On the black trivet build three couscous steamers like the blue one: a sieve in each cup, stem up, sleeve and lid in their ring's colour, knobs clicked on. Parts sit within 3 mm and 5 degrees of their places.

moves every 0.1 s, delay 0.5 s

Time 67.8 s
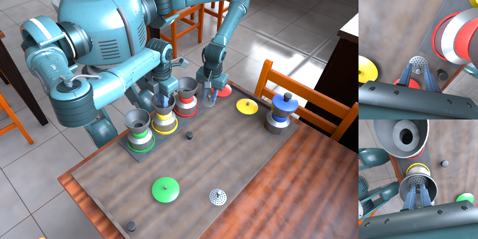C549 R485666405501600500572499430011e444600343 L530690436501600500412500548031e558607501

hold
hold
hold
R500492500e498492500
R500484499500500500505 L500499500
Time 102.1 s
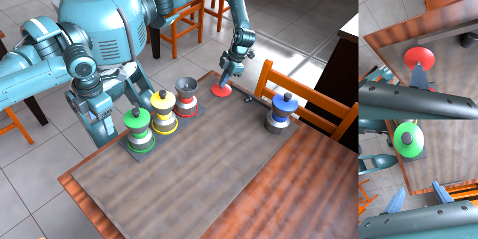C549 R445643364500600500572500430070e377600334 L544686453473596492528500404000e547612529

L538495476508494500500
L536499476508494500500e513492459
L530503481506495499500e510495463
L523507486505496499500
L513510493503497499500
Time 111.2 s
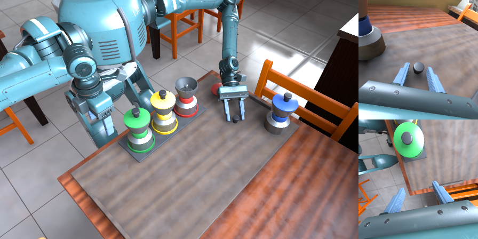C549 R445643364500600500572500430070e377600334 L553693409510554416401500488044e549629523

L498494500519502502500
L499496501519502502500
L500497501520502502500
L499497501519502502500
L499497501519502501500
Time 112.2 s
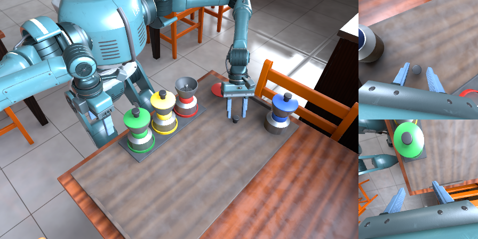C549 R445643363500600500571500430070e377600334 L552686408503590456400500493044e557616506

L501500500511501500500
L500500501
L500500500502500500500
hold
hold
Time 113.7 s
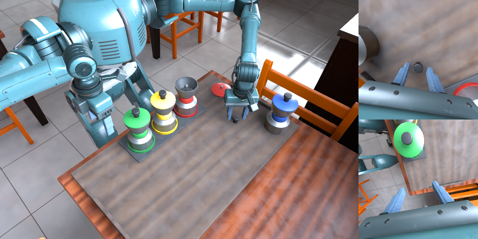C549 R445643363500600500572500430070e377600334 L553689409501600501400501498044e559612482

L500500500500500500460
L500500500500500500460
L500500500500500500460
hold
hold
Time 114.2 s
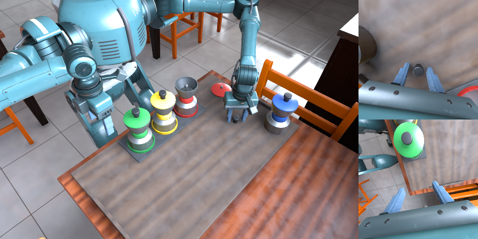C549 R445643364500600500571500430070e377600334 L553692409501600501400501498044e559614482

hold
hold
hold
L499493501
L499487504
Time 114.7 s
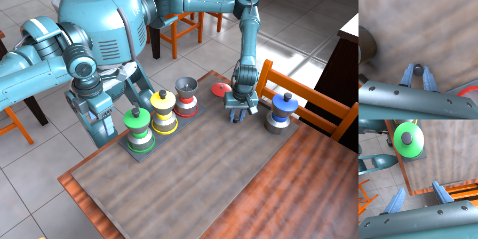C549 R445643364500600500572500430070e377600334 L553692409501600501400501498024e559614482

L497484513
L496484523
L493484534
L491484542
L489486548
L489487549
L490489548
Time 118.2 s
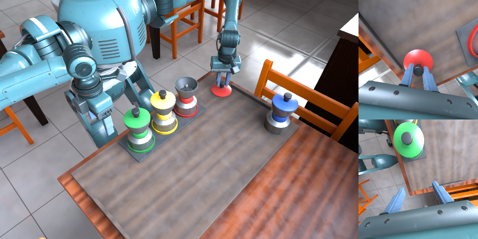C549 R445643363500600500571500430070e377600334 L545686453501600501400501498024e549612526

L500512500
hold
hold
hold
L500503500
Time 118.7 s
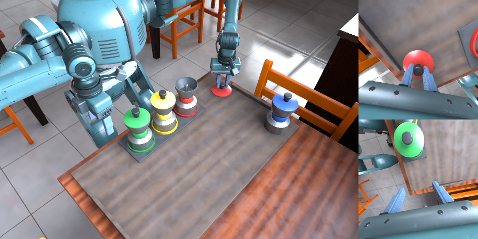C549 R445643364500600500572500430070e377600334 L545688453501600501400501498024e550613525

L500494500
L499478500
L497463499
L494455496
L490451493
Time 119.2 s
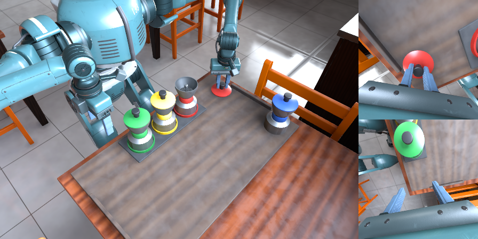C549 R445644364500600500572500430070e377600334 L545688452501600501400501498024e550613525

L484452488e506483488
L478455484e509479479
L471461480e511477470
L466468476
L462476472
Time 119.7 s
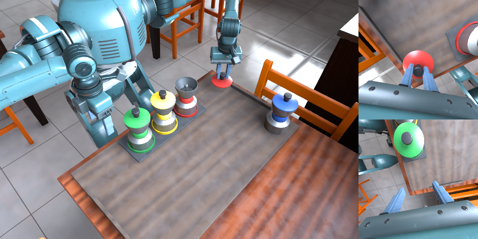C549 R445643364500600500571500430070e377600334 L543672451501600500400501498024e549611527

L459482471
L460487471
L462490472e500478451
L469495477e497482460
L476500482499500501500e496489469
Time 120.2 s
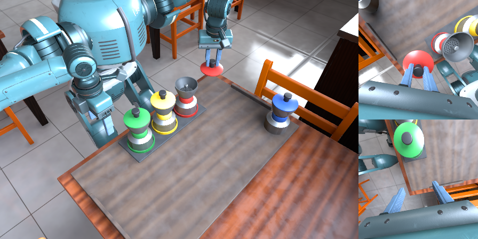C549 R445643364500600500572500430070e377600334 L528650441501600501400501498024e554600514

L486506490
L494509496
L498508499
L500505499
hold
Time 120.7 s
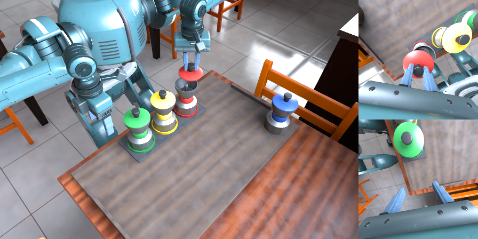C549 R445643363500600500572500430070e377600334 L508645427501600501400501498024e555588487

hold
hold
hold
hold
L501507501
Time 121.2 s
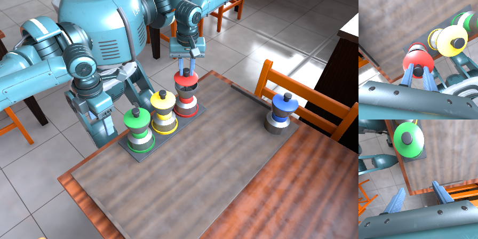C549 R445643363500600500572500430070e377600334 L505648424500600500400500498024e555588482

L501513501
L501514500
L500512500
L500509500
L501505500
L500502500
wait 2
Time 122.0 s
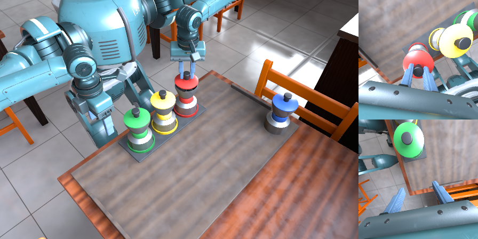C549 R445643364500600500571500430070e377600334 L505653425500600500400500498024e556590482

hold
L500501500500500500515
hold
hold
hold
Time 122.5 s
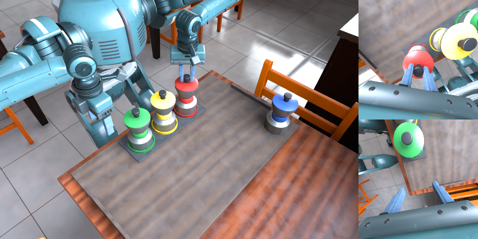C549 R445643363500600500571500430070e377600334 L505655425501600500400501498024e556592481

L500496500
L500490500
L502484501
L504481503
L508483509500500500531
L516487517
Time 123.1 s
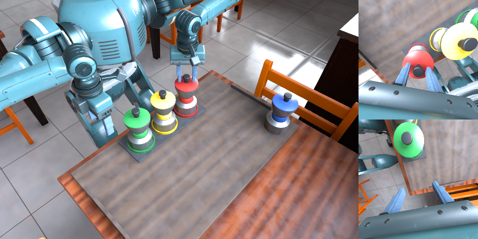C549 R445643364500600500572500430070e377600334 L505655425501600500400501498039e556592481

L523491524
L528493530e497509548
L529495530e495511550
L526496527
L520497521
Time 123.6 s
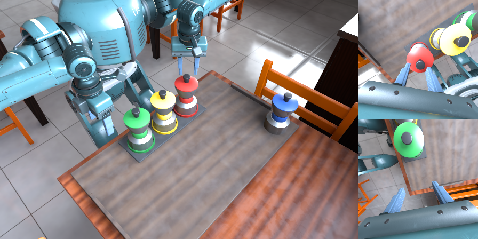C549 R445643363500600500572500430070e377600334 L507647427501600500400501498044e555589486

L514498514
L508499508
hold
hold
L500500500
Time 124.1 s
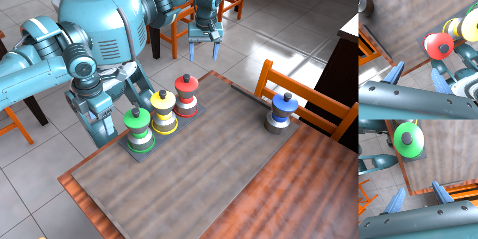C549 R445643364500600500572500430070e377600334 L522644441500600500400500498070e554595510

hold
hold
hold
hold
hold
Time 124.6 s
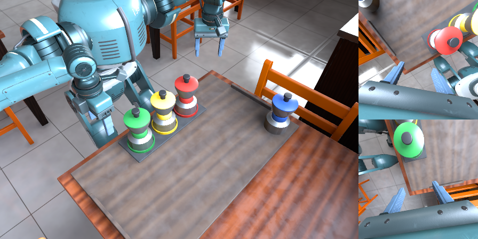C549 R445643364500600500571500430070e377600334 L526643445500600500400500498070e552597516

hold
hold
hold
hold
hold
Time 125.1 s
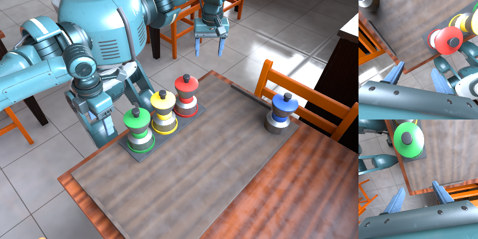C549 R445643364500600500572500430070e377600334 L526643445501600500400501498070e552597516

hold
hold
hold
hold
hold
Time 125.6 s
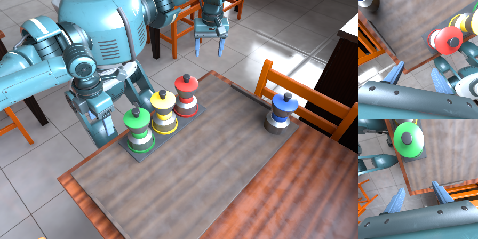C549 R445643364500600500572500430070e377600334 L526643445501600500400501498070e552597516

done
